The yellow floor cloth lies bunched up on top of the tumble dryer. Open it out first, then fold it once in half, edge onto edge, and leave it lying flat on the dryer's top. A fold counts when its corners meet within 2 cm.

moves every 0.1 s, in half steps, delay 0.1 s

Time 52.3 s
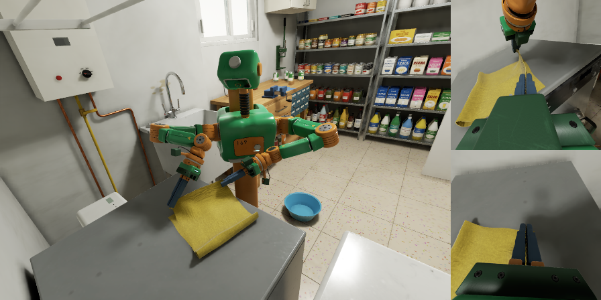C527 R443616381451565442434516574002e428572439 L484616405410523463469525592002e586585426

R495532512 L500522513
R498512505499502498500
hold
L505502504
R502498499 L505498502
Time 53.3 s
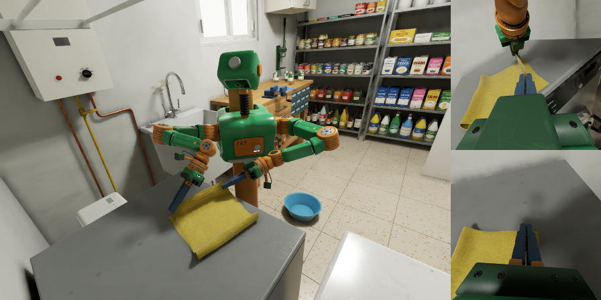C527 R445616377446562443440519578002e435570433 L485616403410520462469531590002e589587427

R542458438480508506500 L538464442485488506500e521494514
R544460437481506507500 L539466440487486505500e518496513
R541464440481506507500 L536468443488488504500
R528476463 L525478465492492502500
hold
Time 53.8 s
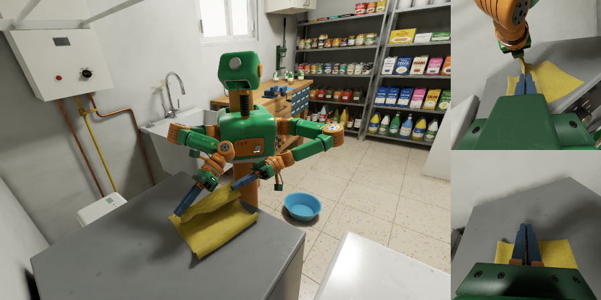C527 R456604359436547440446529579002e453568423 L496605385413511451459541582002e594586431

R501498502 L499498503498498501500
R499500503497500499500
hold
hold
hold
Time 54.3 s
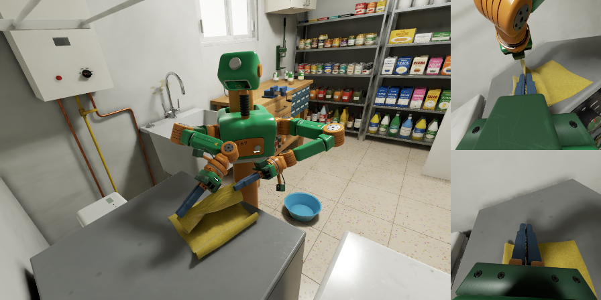C527 R457603357436545438446531578002e454568422 L497604384414509449457542580002e595586431

hold
R497500504
L497498504
hold
L499500503
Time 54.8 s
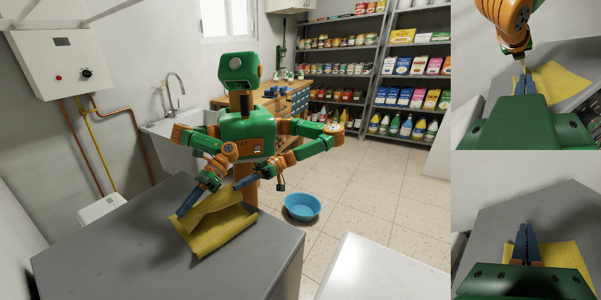C527 R457603357436545438446531578002e454568422 L496604384414509449457542580002e594586431

hold
hold
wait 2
R510480488503488505500 L511480490505496504500
R520460474507476510500e501478506 L520462478509490509500
R526450471508470512500 L524456472512488510500
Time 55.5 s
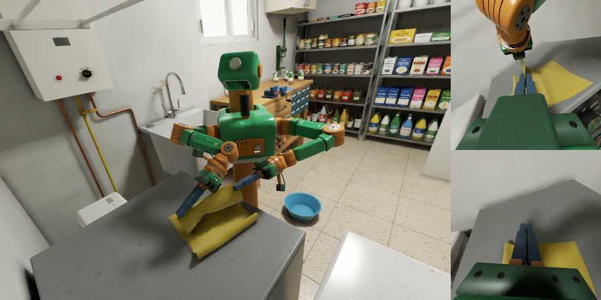C527 R458601356437545436443529577002e454567423 L497602383415509449456540580002e595586431

R526452471506468512500 L524458472512488510500
R525454469506468512500 L526458471512488510500
R526454467506470512500 L526458471512488510500
R529456465505470513500 L528460467509488509500
R532456461501470515500 L531462464507490510500
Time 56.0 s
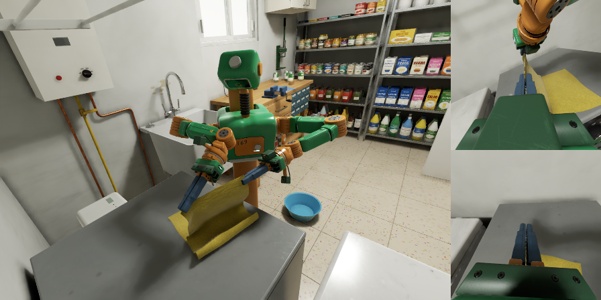C527 R465589347451544425422516560002e455562425 L504591375420508441445526579002e596578434

R534458460501468515500 L534462462506490508500
R533460458500468513500 L534462462506488508500
R533460458500468513500 L534462462506488508500
R527462461500470513500 L532466466506490508500
R515476477498482510500 L521480480
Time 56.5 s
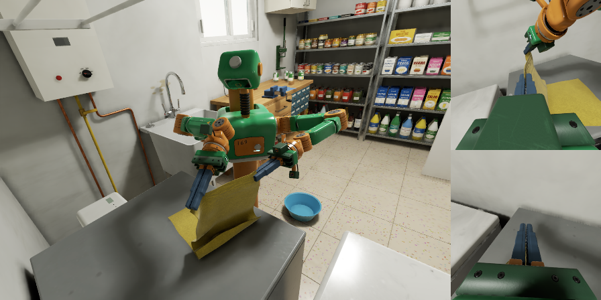C527 R473579337467542415408506538002e458561424 L511582365424506435437517576002e596573436

R503492492498494505500 L511492495501496502500
hold
hold
hold
hold
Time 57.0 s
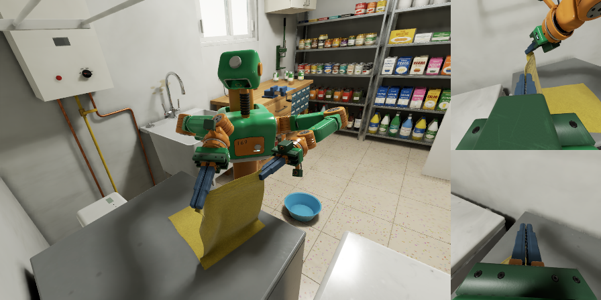C527 R477574333475540412404501528002e460561424 L514578361426506433434514574002e596571436

hold
hold
hold
hold
hold
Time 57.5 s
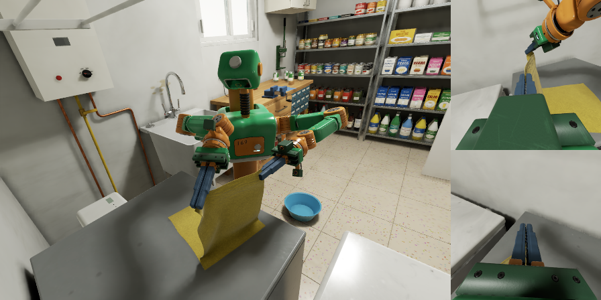C527 R477574333475540412404501528002e460561424 L514578361426506433434514574002e596571436

hold
R476520519497514495500 L490518523492504493500
R459538539496530488500 L476534541486510487500
R453546549495536487500 L472540550486514485500
R456546550497538486500 L472540550486514485500
R458548549497538486500e497504499 L471542549486514485500
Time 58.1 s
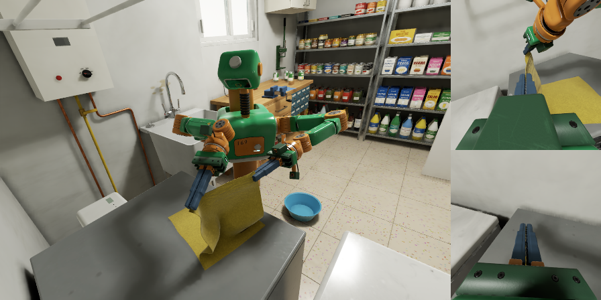C527 R472580339464540416410508543002e456561425 L510583367423506437440524576002e597575435

R458550549494540485500 L469544550486516485500
R457550552494540485500 L468544552485516488500
R457552552494540485500 L467546553485516488500
R459552552494538485500 L466546551485516488500
R460554554494538485500 L467548553484518486500e493522490
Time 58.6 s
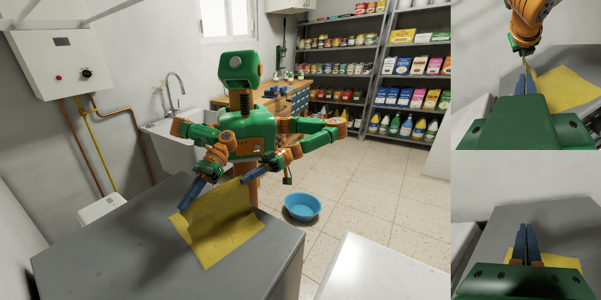C527 R461593352444543429431522569002e454563424 L501595379416508446453540579002e597581433

R459554555494538485500 L466550556482518487500e490522489
R458558558494538483500e487518496 L462552558480516488500
R457558556494536483500e487508500 L462550558481516489500
R457556556495536482500e485508501 L464550557483516489500
R463548551494530485500 L470544551485514488500
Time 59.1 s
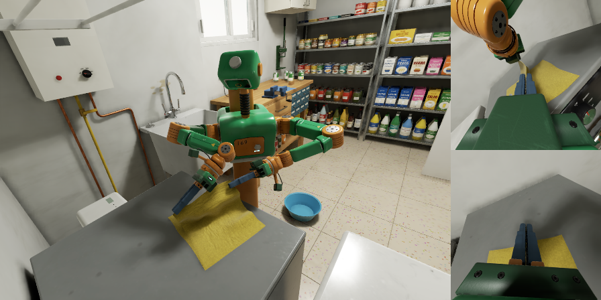C527 R451608366431549447459535585002e451567424 L492608392411510456469557576002e593588430

R467542544496526488500 L474536550487512489500
R466538540495524489500 L476532546488512490500
R469536536495522489500 L479530542488512490500
R474536529497518495500 L485528537490510494500
R480530522 L490524532
